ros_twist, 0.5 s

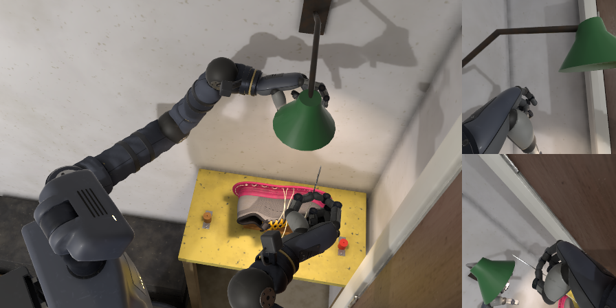R 458 -172 745, 54 82 -19, 83 -56 -3, 0, tips 18 39 106, 19 51 108, 7 45 63, -10 43 56, -22 41 51. L 603 15 668, 29 -79 -54, -76 16 -63, 73, tips -8 25 112, 15 -83 114, 6 -44 74, -10 -41 66, -22 -39 59. Base. Camera 119 -448 1487, 28 47 -83, 87 -50 1

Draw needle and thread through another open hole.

right_twist: {linear: {x: 0.000, y: 0.000, z: 0.000}, angular: {x: 0.00, y: 0.00, z: 0.00}}
right_gripper: {position: 0.000}
right_thumb: {thumb_x: 0.000, thumb_y: 0.000, thumb_z: 0.000}
right_index: {index_x: 0.000, index_y: 0.000, index_z: 0.000}
right_middle: {middle_x: 0.000, middle_y: 0.000, middle_z: 0.000}
right_ring: {ring_x: 0.000, ring_y: 0.000, ring_z: 0.000}
right_little: {little_x: 0.000, little_y: 0.000, little_z: 0.000}
left_twist: {linear: {x: 0.000, y: 0.000, z: 0.000}, angular: {x: 0.00, y: 0.00, z: 0.00}}
left_gripper: {position: 0.073}
left_thumb: {thumb_x: 0.000, thumb_y: 0.000, thumb_z: 0.000}
left_index: {index_x: 0.000, index_y: 0.000, index_z: 0.000}
left_middle: {middle_x: 0.000, middle_y: 0.000, middle_z: 0.000}
left_ring: {ring_x: 0.000, ring_y: 0.000, ring_z: 0.000}
left_little: {little_x: 0.000, little_y: 0.000, little_z: 0.000}
cmd_vel: {linear: {x: 0.000, y: 0.000}, angular: {z: 0.000}}
